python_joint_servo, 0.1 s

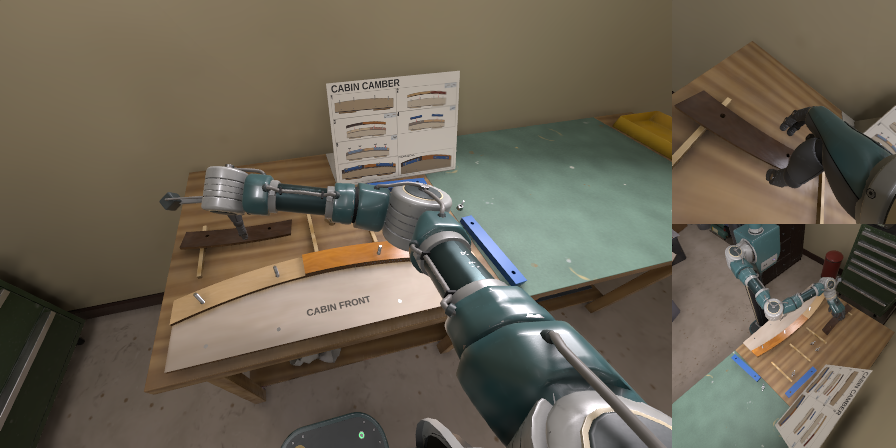R joints 71 11 -79 89 35 -85 77, 590 109 77, 0 4 -100, 100 -3 0, 65, tips 15 6 124, 24 87 125, 6 87 125, -10 40 66, -22 39 59. Torso joints 711. Base. Head -13 50. Camera 130 -19 568, 63 -15 -76, -23 -97 0
arm.servo_j([1.237, 0.200, -1.383, 1.556, 0.616, -1.483, 1.344])
arm.gripper.move(0.065)
arm.move_thumb(0.015, 0.006, 0.124)
arm.move_index(0.024, 0.087, 0.125)
arm.move_middle(0.006, 0.087, 0.125)
arm.move_ring(-0.010, 0.040, 0.066)
arm.move_little(-0.022, 0.039, 0.059)
torso.move(0.711)
base.move(0.000, 0.000, 0.000)
head.move(-0.228, 0.867)

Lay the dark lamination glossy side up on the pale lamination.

arm.servo_j([1.224, 0.118, -1.402, 1.434, 0.584, -1.423, 1.341])
arm.gripper.move(0.066)
arm.move_middle(0.006, 0.086, 0.125)
arm.move_little(-0.021, 0.039, 0.059)
